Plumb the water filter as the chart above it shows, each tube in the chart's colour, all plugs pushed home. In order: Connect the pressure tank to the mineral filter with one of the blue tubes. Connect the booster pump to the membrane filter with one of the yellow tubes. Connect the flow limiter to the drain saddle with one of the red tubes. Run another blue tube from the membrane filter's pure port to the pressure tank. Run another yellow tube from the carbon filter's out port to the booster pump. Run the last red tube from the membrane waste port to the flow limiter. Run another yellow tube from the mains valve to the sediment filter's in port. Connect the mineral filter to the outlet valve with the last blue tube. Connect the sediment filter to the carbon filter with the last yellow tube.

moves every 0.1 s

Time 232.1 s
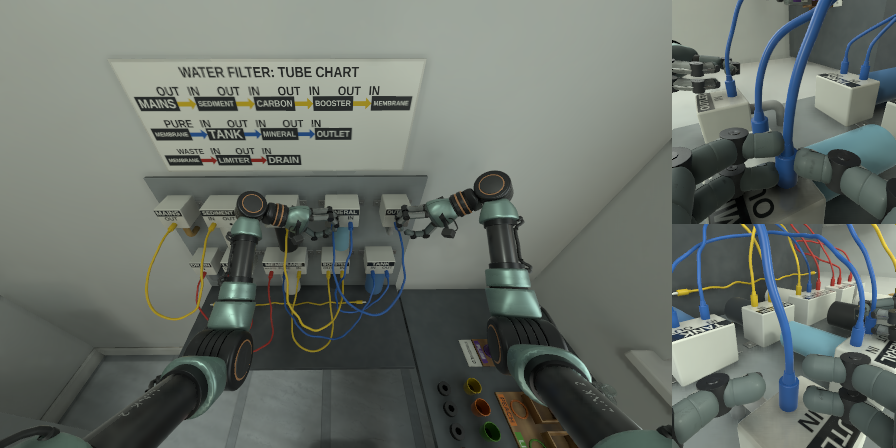C541 R547608366426566515433426493023t500480630i512519631m488520631e584607288 L500608369589543517455589509006t500514630i512492631m488490631e446615286 E500541

Lt500483488i500513491m500514490
Lt500495496i500499497m500501496
Lt500505501i500490500m500492499
Lt500507501i500489500m500491499
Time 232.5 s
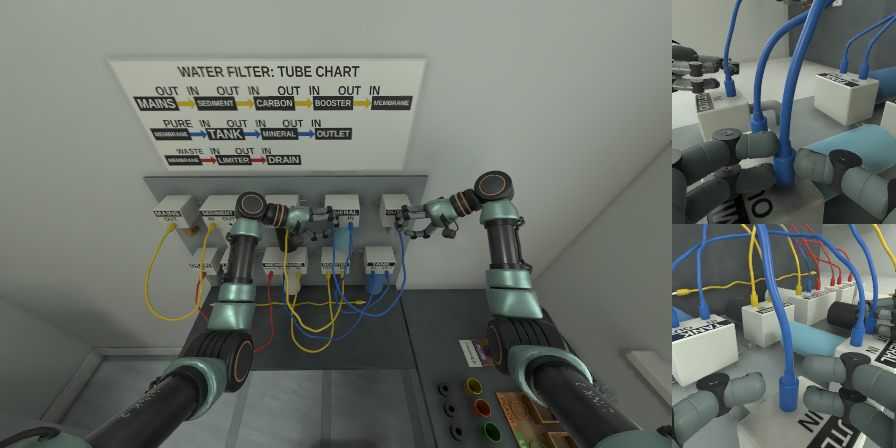C541 R547608365426566515433426493023t500480630i512519631m488520631e584608287 L500608368589543517455589509012t500516629i512487630m488486630e447615285 E500541

Lt500507501i500490500m500491500
L500498498i500495501m500496501
Lt500500499i500499500
R500497497
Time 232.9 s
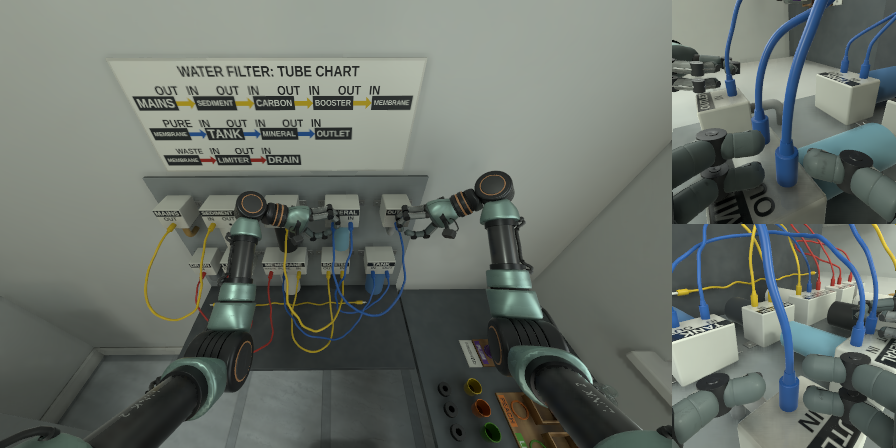C542 R547607365426566515433426493023t500480630i512519631m488520631e585608287 L500608368589543517455589509023t500521629i512480631m488480631e447615285 E500541

R501495491 L497498495t500499500i500501500m500501500
R503493483 L495497491
R507492472500501499500 L492495484
R510494464500503499500 L490493478
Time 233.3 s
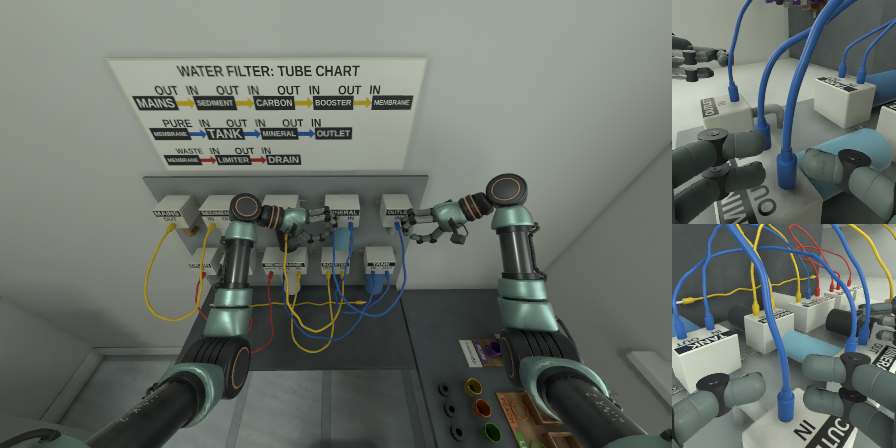C542 R549605356427567516432427494023t500480630i512519631m488520631e589610282 L498607363589543517455589509022t500520630i512481631m488481631e446617282 E500541

R514505460500507497500 L487492468500499500500
R516519461500511495500 L484494460500498501500t500504500i500496500m500496500
R518529468499513495500t500502499i500498499m500498499 L481505456499494504500t500513500i500487500m500487500
R520532476498514494500t500499500i500499500m500499500 L479517457498490507500t500516506i500480511m500479511
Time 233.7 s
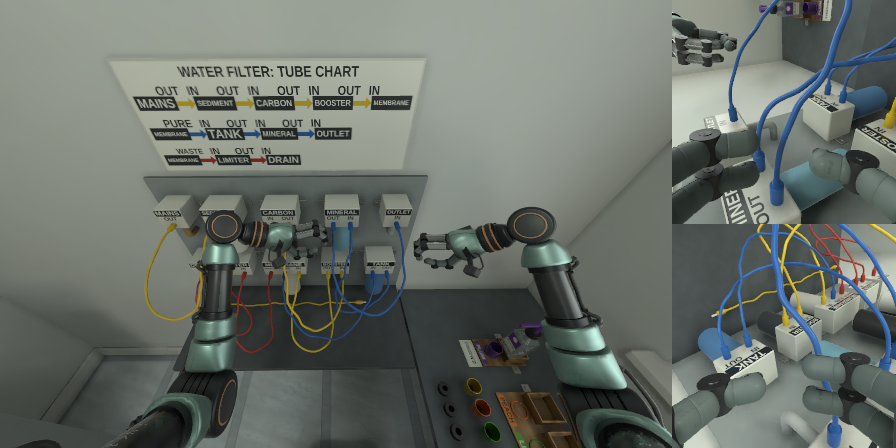C541 R557614343436572527427432506021t500480629i512519631m488519630e604614263 L490608348585547523451587505037t500528630i512474631m488474632e440625272 E500541

R521531482498514494500t500501500 L479525460498487508500t500520514i500475516m500475516
R521531485498514494500 L479530461497486509500t500526514i500473513m500473513
R521529486498513495500 L479531463496486509500t500527509i500478506m500478506
R522528486497513495500 L479532463495486509500t500529503i500479502m500479502
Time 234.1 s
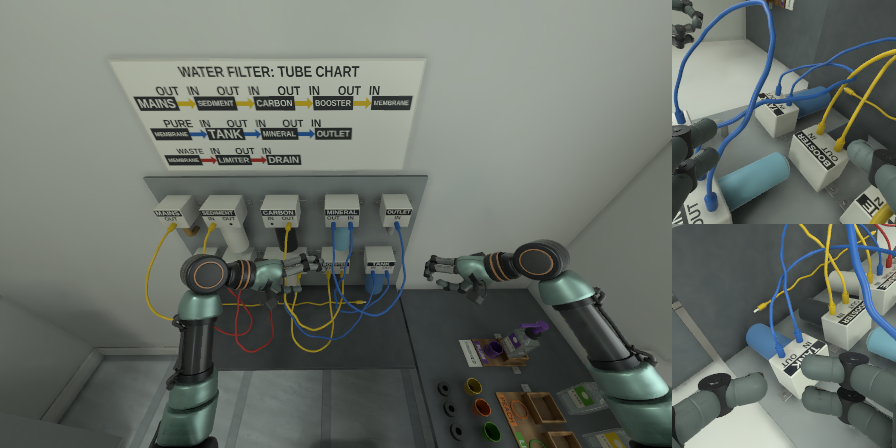C541 R566628337449578536425439524021t500481629i512519631m488519631e617610245 L481621332572559537440579490100t500559646i512442647m488442647e437634249 E500541

R521527486497513495500 L479532465495486509500t500520500i500484500m500484500
R521528486497513495500 L477533467495486509500i500488499m500488499
R521529486497513495500t500499500 L475534470495485508500
R521528487497513495500 L474534473495485508500t500501500
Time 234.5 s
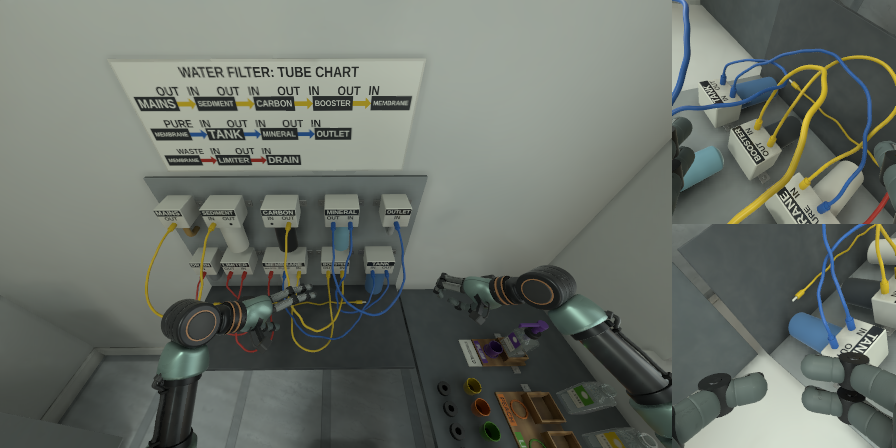C541 R576641332462583541427446541021t500481629i512519631m488519631e624602234 L471636319554570547435570470126t500574645i512427646m488427646e435635226 E500541

R522529487496513495500 L472536475494485508500i500499500
R522530487496513496500 L471537476494486507500
R522531487496513496500 L470536478494486507500
R522530487495513496500 L469536480493486507500
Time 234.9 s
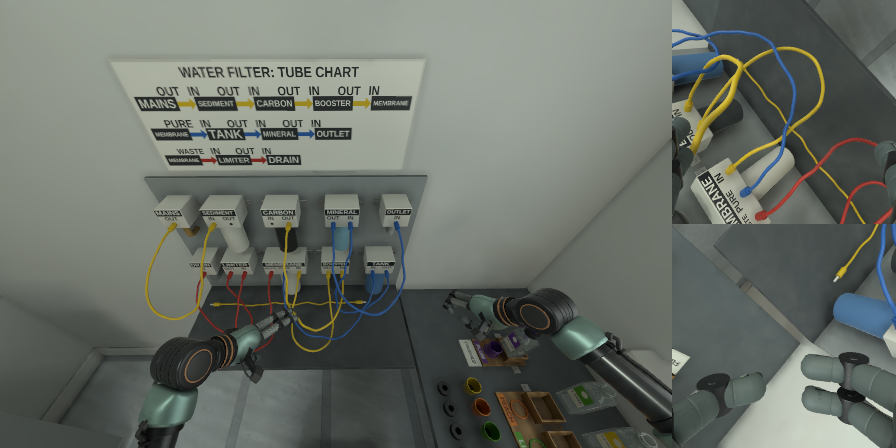C541 R586654326475587542434453558021t500480629i512519631m488519631e627599228 L458652310536579549437560450126t500575645i512426646m488426646e429631207 E500541

R522530487495514496500 L468537481493485506500
R522530488495513496500 L469536483493486506500
R520528489495512496500 L471533486494487505500
R518525490496511497500 L473530488494488504500
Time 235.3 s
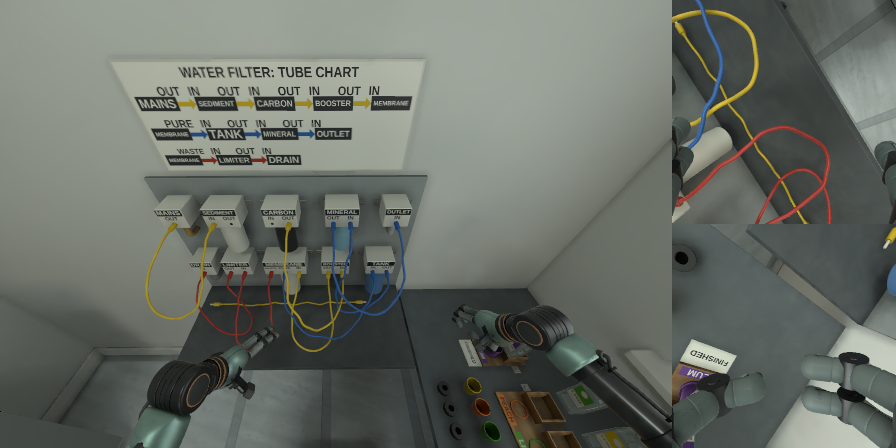C541 R596667322487591539444461573022t500480629i512519631m488519631e624602223 L445667303520586547445549433126t500575645i512427646m488426646e422626198 E500541

R514520492497509498500 L477524491495491503500
R511515493497507498500 L482519493496493503500
R506508496 L490510496498496502500
hold
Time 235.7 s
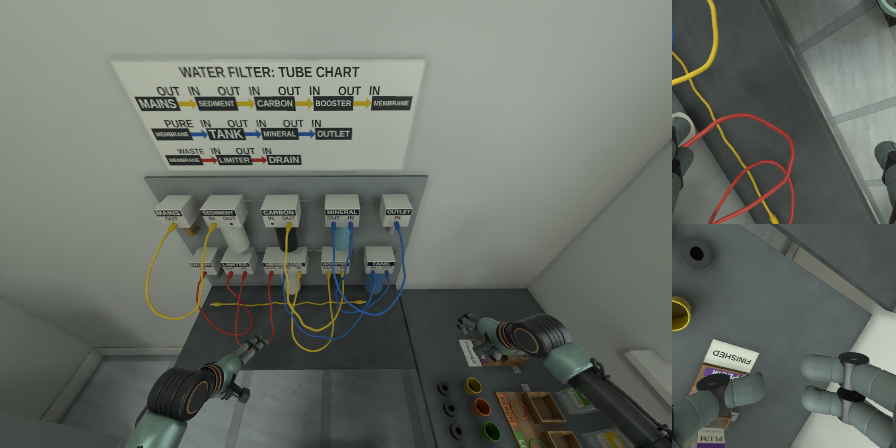C541 R600673320492593537449464579022t500480629i512519631m488519631e622605221 L439674301513589544449544426126t500575645i512427646m488426646e418624197 E500541

R500499499500500500500
hold
R499499500
hold
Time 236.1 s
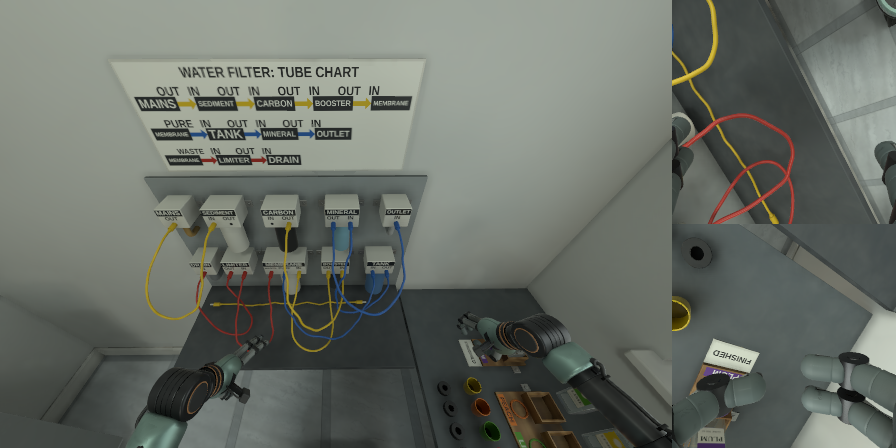C541 R600673320492593537449464579022t500480629i512519631m488519631e621605221 L439674301513589544449544426126t500575645i512427646m488426646e418624197 E500541

L499500500
L499500501
hold
hold
hold
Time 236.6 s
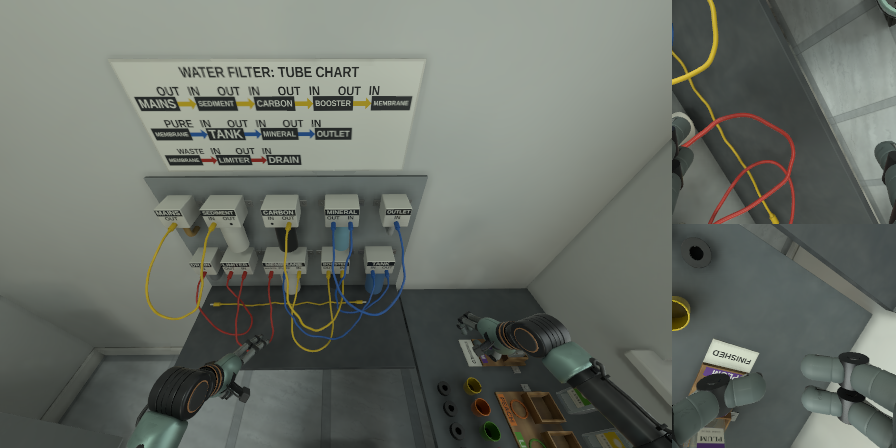C541 R600673320492593537449464579022t500480629i512519631m488519631e621606221 L439674301513589544449544426126t500575645i512427646m488426646e418624197 E500541

B501503500
B504513500
B508527500
B512539500
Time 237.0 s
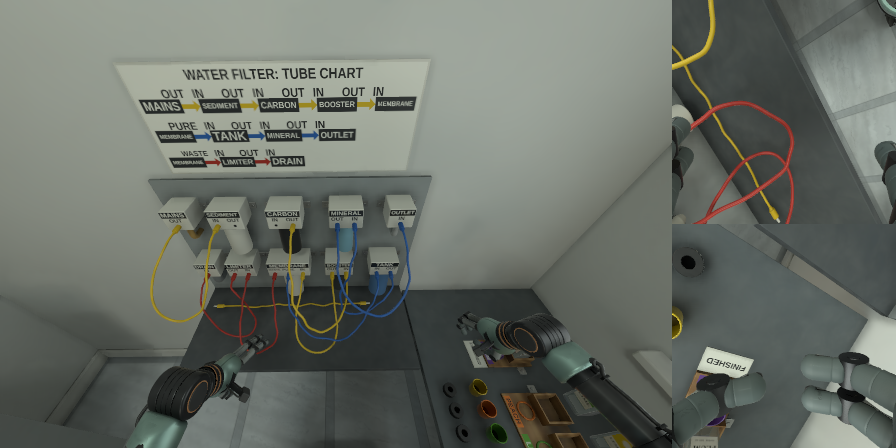C541 R599674320491593537450464579022t500480629i512519631m488519631e620606222 L437674302512589544449544426126t500575645i512427646m488426646e416624197 E500541

B515549500
B517557500
B518560501
B517556501
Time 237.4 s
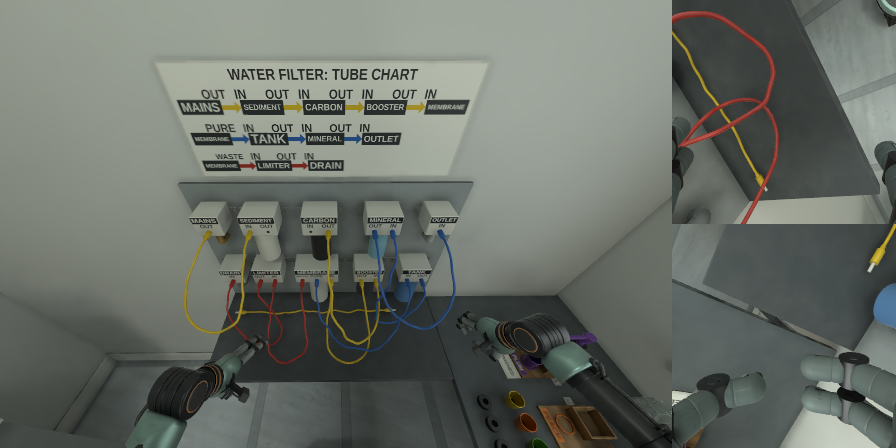C541 R601673320492593537449465579022t500480629i512519631m488519631e625606220 L439674301513589544449544426126t500575645i512427646m488426646e421624196 E500541

B515551500
B513543500
B510532500
B506518500
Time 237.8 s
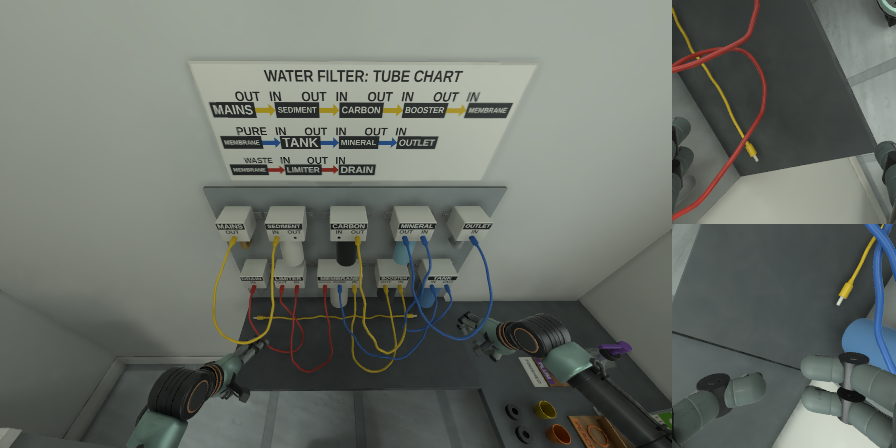C541 R601673319493593537449465579022t500480629i512519631m488519631e624605221 L440674301514589544449544426126t500575645i512427646m488426646e421624196 E500541

hold
hold
hold
hold
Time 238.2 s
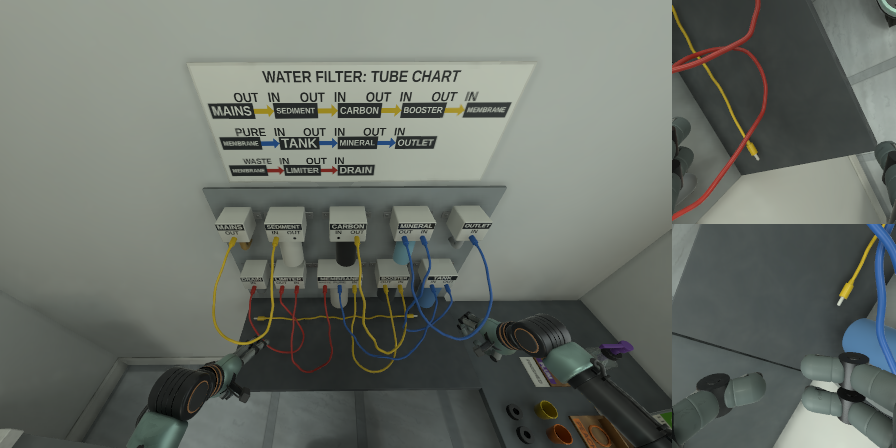C541 R600673320492593537450464579022t500480629i512519631m488519631e620605222 L438674301513589544449544426126t500575645i512427646m488426646e417624197 E500541

R497498500
hold
hold
hold
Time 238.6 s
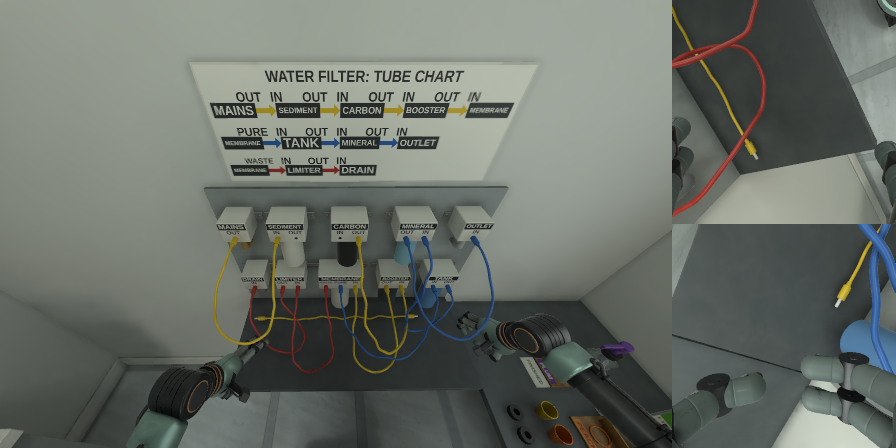C541 R601673319492593537449465579022t500480629i512519631m488519631e622605221 L439674301513589544449544426126t500575645i512427646m488426646e419624197 E500541

hold
R507508497499503500500 L495505502498497501500
R513516494497507499500 L486513506495493503500
R517522489496510498500 L477519505492490504500
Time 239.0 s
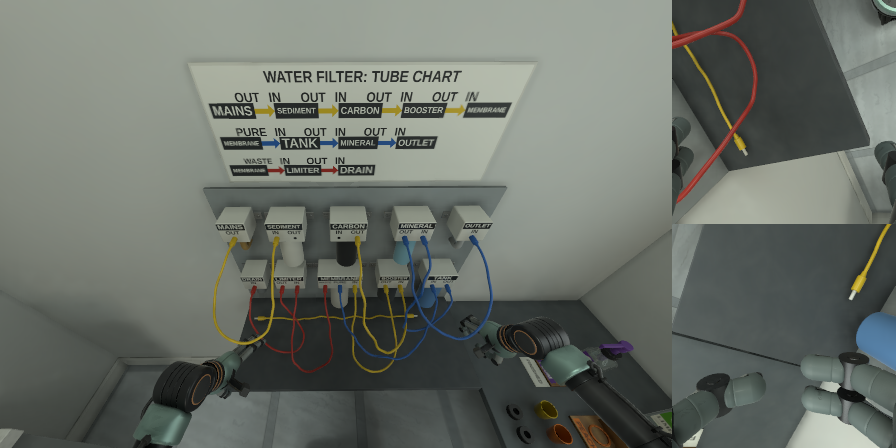C541 R604678318495594535455467583022t500480629i512519631m488519631e620607221 L435678303508591540453539421126t500575645i512427646m488426646e418625200 E500541

R519526484495512498500 L470522502490488504500
R518529479495513498500 L466524498489487504500
R518529477495513498500 L464524495488486504500
R518529479495513498500 L463525497488486503500
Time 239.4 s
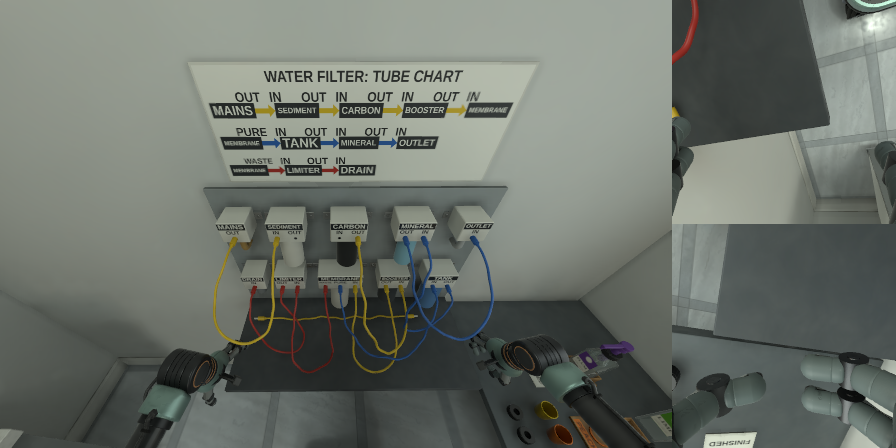C541 R613691309504596527471475592022t500480629i512519631m488519631e617610218 L420689302496597524469522408126t500575645i512427646m488426646e412626208 E500541

R518529485494513499500 L464525503488486502500
R516529500494512499500 L467524516489487501500
R514528517495511499500 L471523530490488501500
R508521535497508499500 L481518543493492501500
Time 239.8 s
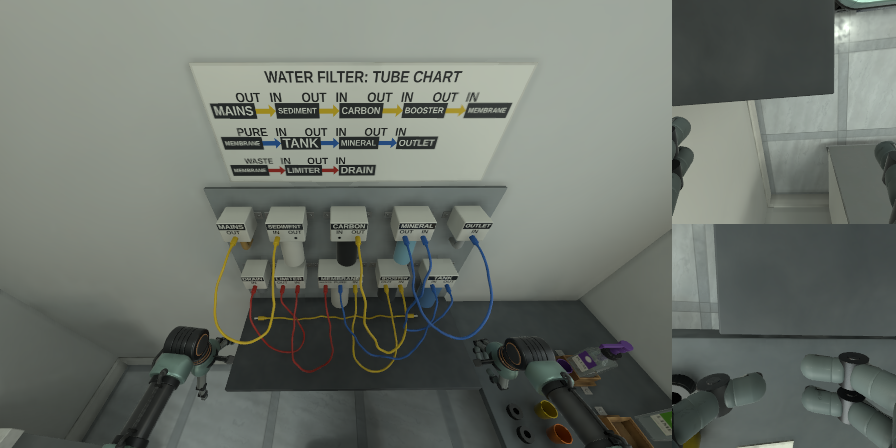C541 R620703312508598519487482598021t500480629i512519631m488519631e609619224 L407699311492599507486506401126t500575645i512427646m488426646e410629225 E500541

R501513547498504500500 L492512549496496500500
R492508551 L502507551499498500500
R483505549 L508505548
R470503541 L513504539
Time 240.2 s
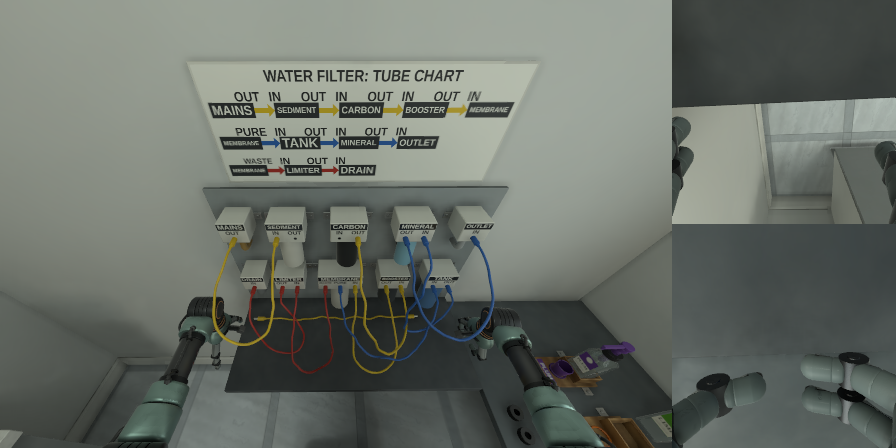C541 R615707332508598517489484598021t500480629i512519631m488519631e596626245 L408703331492600505489504401126t500575645i512427646m488426646e418631247 E500541

R460502534 L517503532
R453502523 L520503522
R451502515 L521502514
R454501508 L519501508
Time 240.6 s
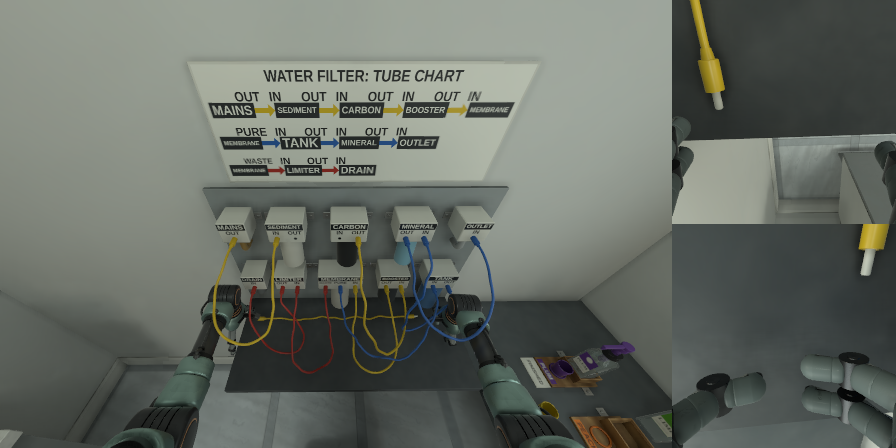C541 R595709342508598517489484598021t500480629i512519631m488519631e582629255 L417704340491600505489504401126t500575645i512427646m488426646e426630258 E500541

R460500505 L517501504
R469500501 L513501501
R475500500 L510500500
R486500499 L505499499
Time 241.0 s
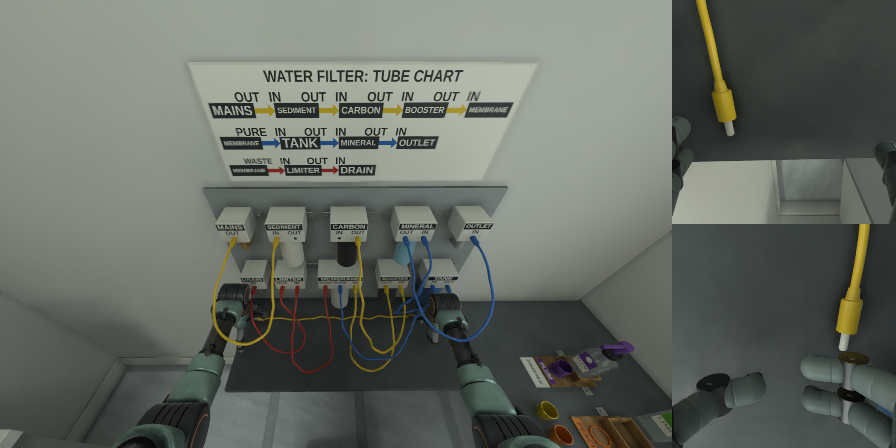C541 R583709343508598518489483598021t500480629i512519631m488519631e573631255 L422705341491599505489504401126t500575645i512427646m488426646e431630260 E500541

hold
R499499500 L500500499
hold
hold
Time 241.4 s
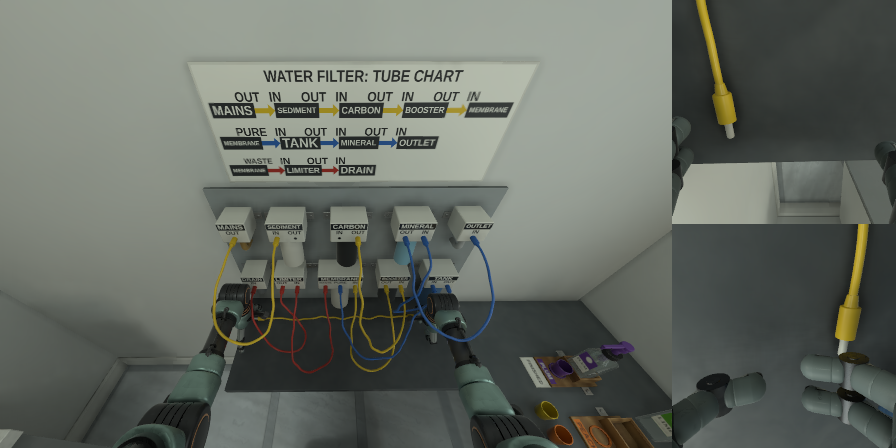C541 R582709343508598518489483598021t500480629i512519631m488519631e572631255 L422705341491599505489504401126t500575645i512427646m488426646e431630260 E500541

hold
hold
hold
hold
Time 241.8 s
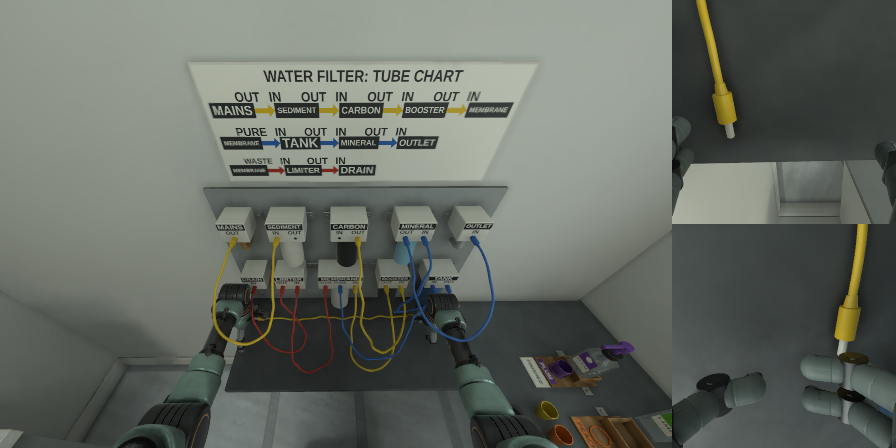C541 R582709343508598518489483598021t500480629i512519631m488519631e572631255 L422705341492599506489505401126t500575645i512427646m488426646e431630260 E500541

hold
hold
hold
R494499502497500498500 L503502497498500500500
R487499504494500497500 L506504495497500500500
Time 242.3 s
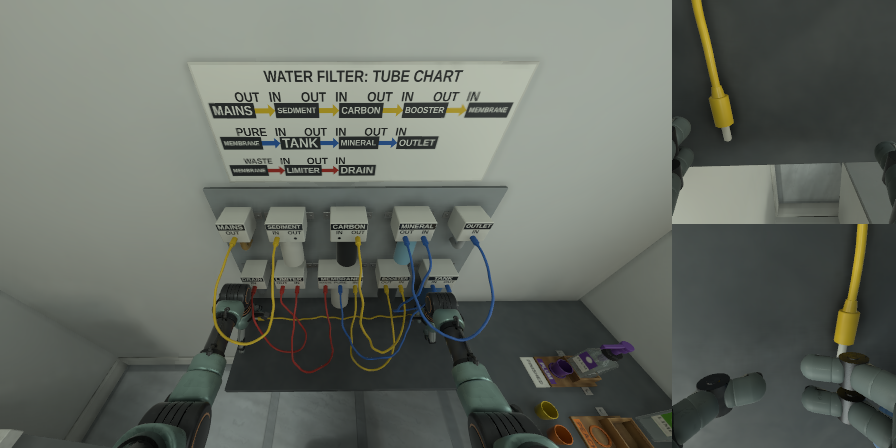C541 R581709344508598516489485598021t500480629i512519631m488519631e571631257 L423706341492600504489503401126t500575645i512427646m488426646e431630261 E500541

R483499505493500497500 L508507497
R484499508493500498500 L508509499
R488499518499500498500 L506510499
R492499528505500498500 L505509499
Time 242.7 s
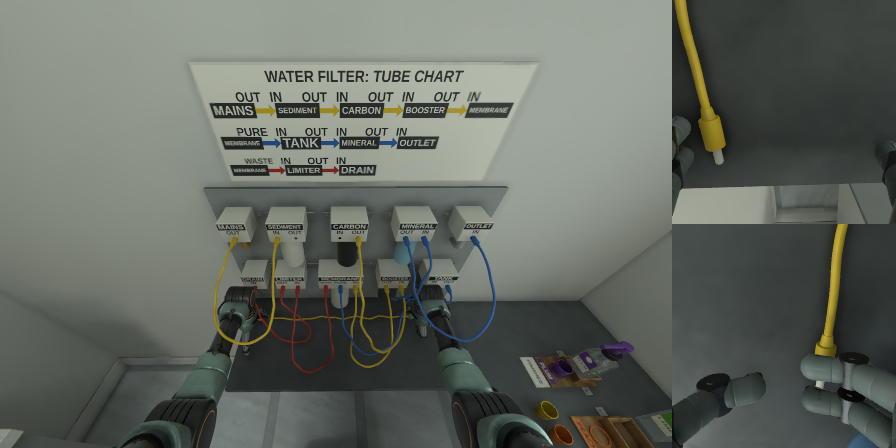C541 R575709349510599514489487598021t500480629i512519631m488519631e566629264 L426710340493600503489502401126t500575645i512427646m488426646e434630262 E500541

R496504527505500499500 L503507498
R499508521 L501504496t500495500i500505500m500505500
R501509511 L501502492499500502500t500488500i500512500m500512500
R502507504 L501500489t500488500i500512500m500512500
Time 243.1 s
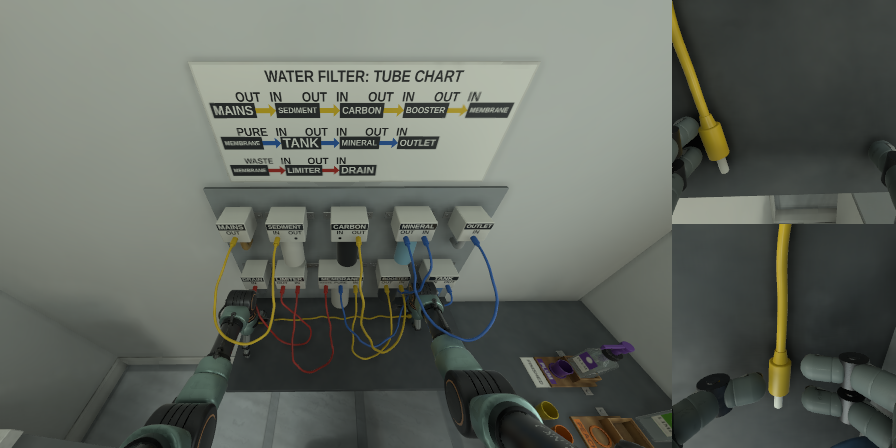C541 R574713356510598519489483598022t500480629i512519631m488519631e565625271 L426711338492600503489502401116t500568645i512435647m488435647e434630260 E500541

R502505497 L501499488t500489500i500511500m500511500
R501503495 L501500487t500492500i500512500m500511500
R501501490 L501500487t500494500i500512500m500512500
R501499486497500500500 L501500487t500495500i500511500m500511500
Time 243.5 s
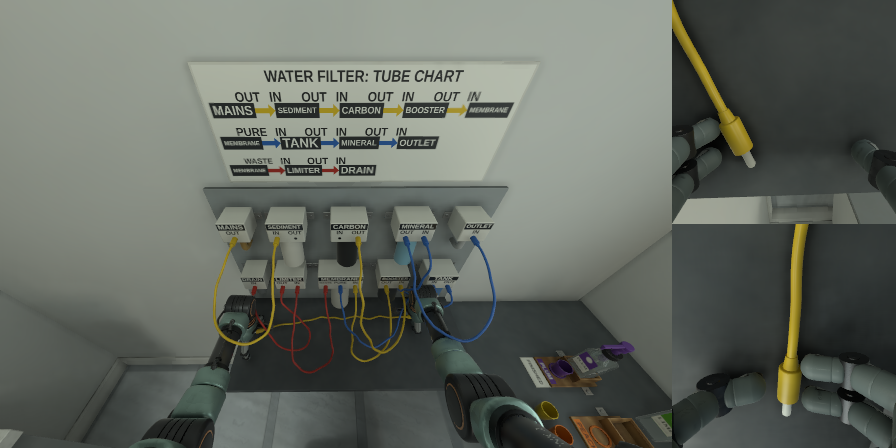C541 R574715353510598518489483598022t500480629i512519631m488519631e564626270 L427711333492600502489501401091t500557646i512449647m488449647e434632255 E500541

R502500483493500500500 L500500487t500494500i500505500m500505500
R502500484491500500500 L500499488t500493500i500508498m500507498
R501500484493500500500 L500493494t500492500i500512490m500512490
R501500483 L500487501t500491497i500513488m500512487
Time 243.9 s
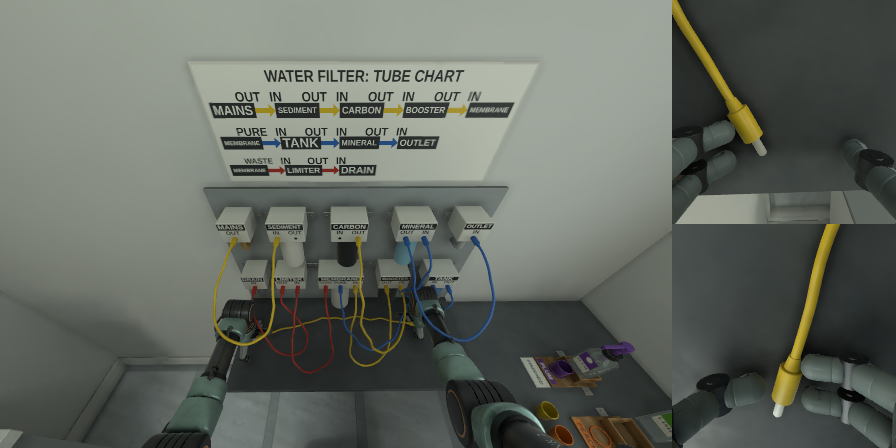C541 R574715346511599509488492599022t500480629i512519631m488519631e565627267 L427709330491600502489501401070t500548645i512461641m488462641e434633250 E500541

R500499483 L500484502t500491494i500512487m500512487
R501498484 L500485500t500492492i500511492m500510492
R501499484 L500491500500499501500t500491490i500510496m500510496
R501498485 L500498501500497501500t500489489m500509499
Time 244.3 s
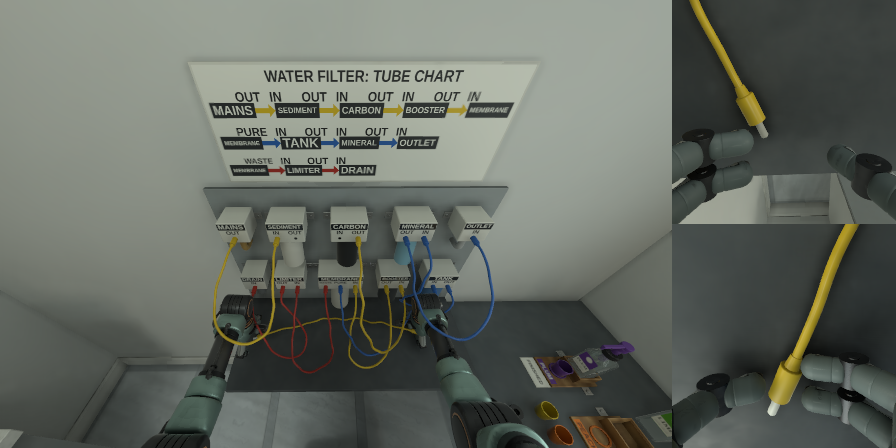C541 R575715340511599509488493599022t500480629i512519631m488519631e565630260 L427705330491600502490501401045t500536635i512474631m488474631e434633250 E500541

R500492492 L500501503500497501500t500491493i500505500m500505500
R500487500 L500501503501497502500t500493496i500505500m500505500
R500485502 L500500502501496502500t500495499i500505500m500504500
R500486500499501500500 L500500502500496501500t500495500
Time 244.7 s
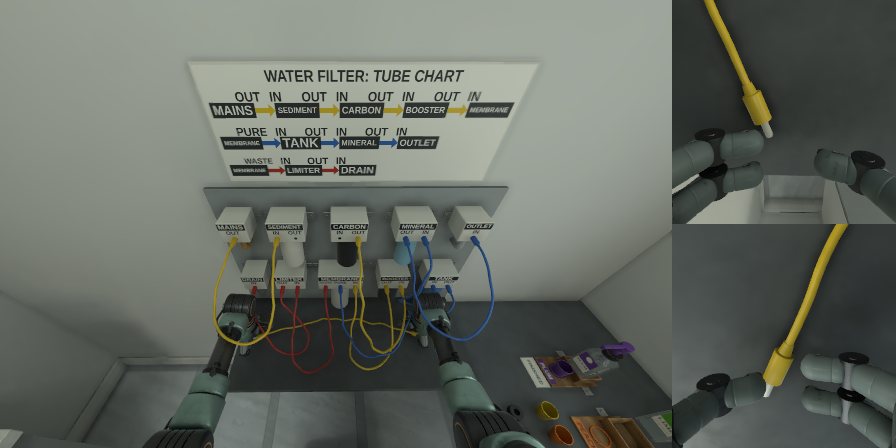C541 R574710339511599509488493599022t500480629i512519631m488519631e565631257 L426706332488599503495502400030t500527629i512480631m488480631e435633251 E500541

R501490498499505499500 L500500502500497501500t500495500i500500499m500500499
R501496498499509498500 L500501502501497502500t500489496i500506497m500506497
R500499499499512497500 L500501501501496502500t500497500i500501500m500501500
R500499499499512496500 L501501502500496501500t500496498i500504499m500504499
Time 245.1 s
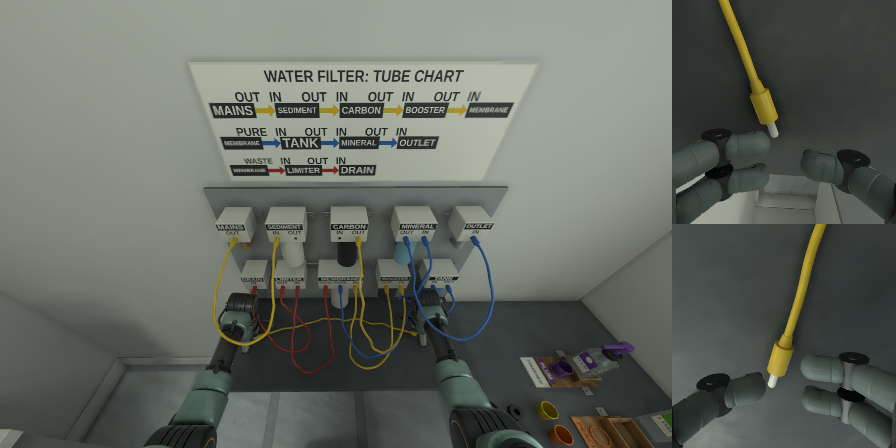C541 R575709339516599506502494600022t500480629i512519631m488519631e564631258 L426706333486599503500503400020t500519628i512483630m488483629e436633253 E500541

R501499499499511496500 L501501502500497501500t500491496i500508497m500508497
R501499498498511496500 L500500503500497502500t500501501i500498501m500498501
R501499498498512496500 L500500502500496502500
R500500498498511497500 L500500502500496502500
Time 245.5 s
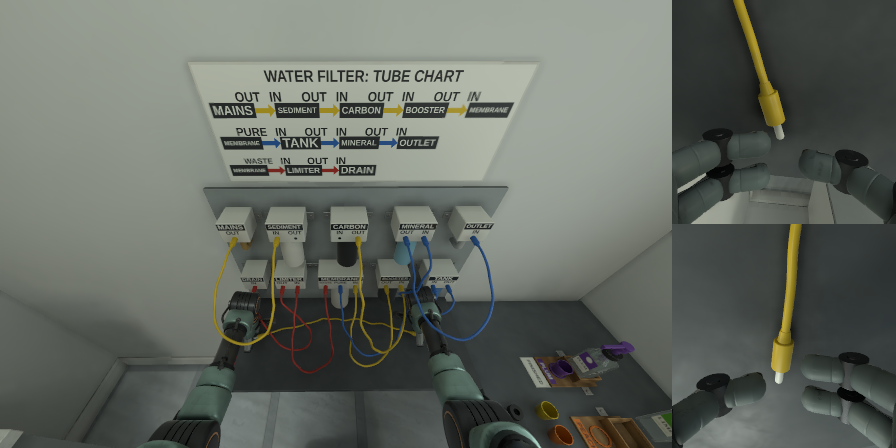C541 R575709338522598500518496598022t500480629i512519631m488519631e561630261 L426707334484599502505503400019t500519629i512483630m488483630e437632254 E500541

R500499499499507498500 L500501502500496501500
L500501502500497501500
L500501502500497502500
L500500502500496502500
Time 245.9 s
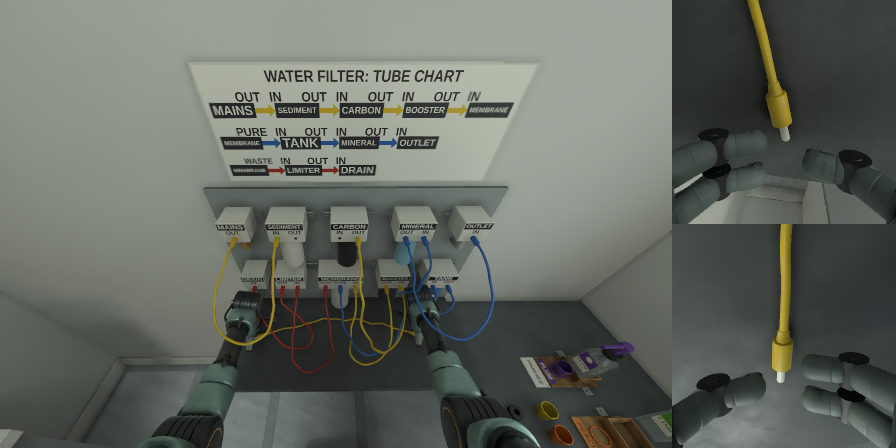C541 R575709338523597499522496597022t500480629i512519631m488519631e561630262 L426708335482598502510504401022t500520629i512481630m488481630e438632256 E500541

L500500502499496501500
L500501503499497501500
L500501503499497502500
L500501502499496502500
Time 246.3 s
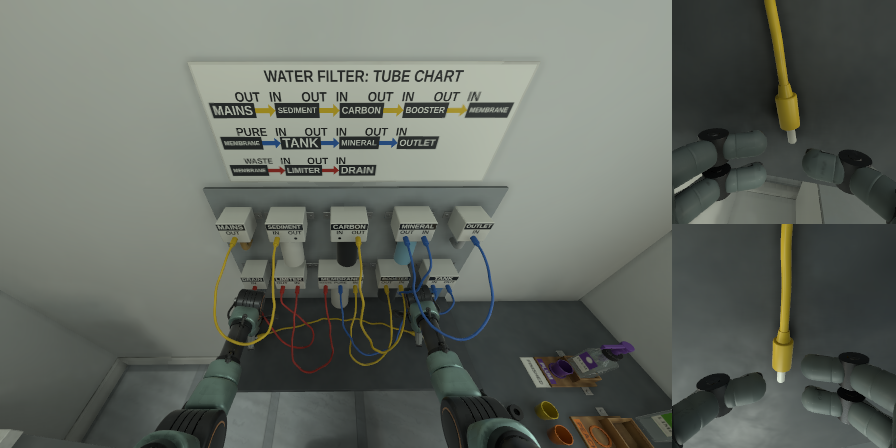C541 R575709338523597499522496597022t500480629i512519631m488519631e561630262 L426709336479598502515505401022t500520629i512481630m488481630e439631258 E500541

L500500502499496501500
L500500502499496501500
hold
hold
